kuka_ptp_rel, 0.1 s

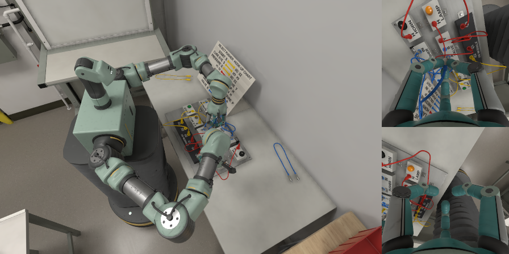R joints 110 48 -97 112 -111 112 10, 445 -229 208, -1 2 -100, -96 -29 0, 29, tips 0 -23 133, 20 11 132, -19 11 133. L joints 101 17 -86 88 -113 111 -117, 502 10 208, -3 -12 -99, -90 -43 8, 7, tips 0 11 145, 10 -6 145, -10 -6 144. Torso joints 326. Base. Camera 328 -582 1044, 5 57 -82, 100 -9 0

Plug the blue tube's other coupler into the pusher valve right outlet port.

R: PTP_REL {A1 0.32, A2 0.12, A3 -0.45, A4 0.23, A5 0.20, A6 -0.20, A7 -3.67}
R: GRIP(28.9)
L: PTP_REL {A1 -2.00, A2 -0.21, A3 -0.92, A4 0.66, A5 -2.01, A6 -0.82, A7 0.06}
L: GRIP(20.6)
